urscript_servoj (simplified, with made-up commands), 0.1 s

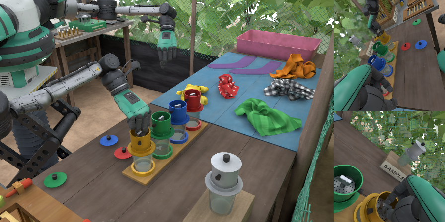R joints 54 55 -64 120 30 -95 89, 471 -222 162, -1 0 -100, 84 -55 0, 0, tips 15 37 124, 16 55 126, 7 45 63, -10 43 56, -22 42 51. L joints 73 52 -67 84 109 -77 -63, 507 196 221, 0 0 -100, 0 100 0, 5, tips 15 -32 124, 15 -61 125, 6 -44 74, -10 -40 66, -21 -39 60. Torso joints 297. Base. Camera 610 -924 649, -7 86 -51, 100 7 -1
right: servoj([0.9447, 0.9562, -1.1130, 2.0928, 0.5270, -1.6556, 1.5556])
right: rq_move(255)
right: set_thumb([0.015, 0.037, 0.124])
right: set_index([0.016, 0.055, 0.126])
right: set_middle([0.007, 0.045, 0.063])
right: set_ring([-0.010, 0.043, 0.056])
right: set_little([-0.022, 0.042, 0.051])
left: servoj([1.2755, 0.9117, -1.1713, 1.4745, 1.9110, -1.3395, -1.1073])
left: rq_move(242)
left: set_thumb([0.015, -0.032, 0.124])
left: set_index([0.015, -0.061, 0.125])
left: set_middle([0.006, -0.044, 0.074])
left: set_ring([-0.010, -0.040, 0.066])
left: set_little([-0.021, -0.039, 0.060])
set_torso([0.297])
set_base([0.000, 0.000, 0.0000])

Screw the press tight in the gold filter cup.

right: servoj([0.9469, 0.9822, -1.1096, 2.1102, 0.5402, -1.6138, 1.4996])
right: set_thumb([0.015, 0.035, 0.124])
right: set_index([0.016, 0.056, 0.126])
right: set_ring([-0.011, 0.042, 0.056])
right: set_little([-0.021, 0.042, 0.051])
left: servoj([1.2756, 0.9125, -1.1712, 1.4766, 1.9108, -1.3392, -1.1060])
left: rq_move(241)
left: set_thumb([0.015, -0.033, 0.124])
left: set_index([0.015, -0.062, 0.125])
